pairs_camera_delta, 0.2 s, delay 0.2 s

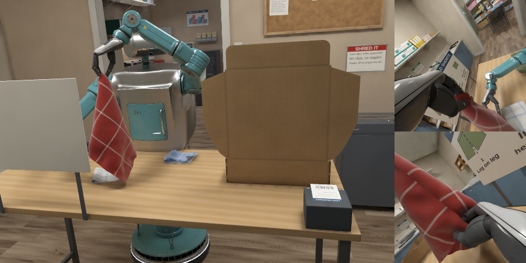R -365 64 1312, 94 -5 35, 35 23 -91, 0, tips 16 43 122, 21 57 124, 4 55 124. L -345 -212 1244, -2 97 24, 89 -9 44, 0, tips 16 -43 122, 21 -57 124, 4 -57 124. Base. Camera 536, -7 -96 -27

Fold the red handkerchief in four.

R: position x=-24 y=-11 z=+11 rotation rx=-0.1 ry=+5.1 rz=+4.4 grip=+1 thumb thumb_x=+0 thumb_y=+2 thumb_z=-1 index index_x=+0 index_y=-1 index_z=-1 middle middle_x=+0 middle_y=+0 middle_z=+0 | L: position x=+3 y=+6 z=+1 grip=+1 thumb thumb_x=+0 thumb_y=-3 thumb_z=-1 index index_x=+0 index_y=+3 index_z=-1 middle middle_x=+0 middle_y=+0 middle_z=+0 | base forward=+0 left=+0 turn_left=+0.0
